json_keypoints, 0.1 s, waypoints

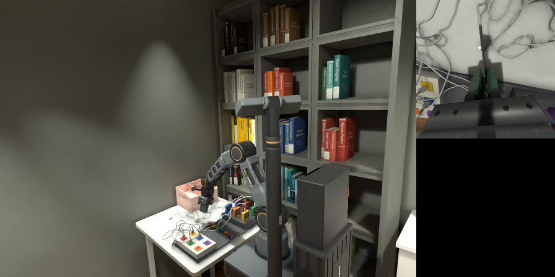R 523 8 93, 24 9 -97, 35 -94 0, 10. Base. Camera -495 832 762, 74 -65 -18, -67 -74 -6
{"arm": {"points": [494.6, -2.4, 209.3, 518.0, 22.4, 93.2, 528.5, -5.8, 93.2]}, "base": [0.0, 0.0, 0.000]}

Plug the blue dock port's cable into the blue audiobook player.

{"arm": {"points": [473.1, -21.8, 177.2, 510.3, -10.7, 63.2, 511.1, -30.7, 63.3]}}
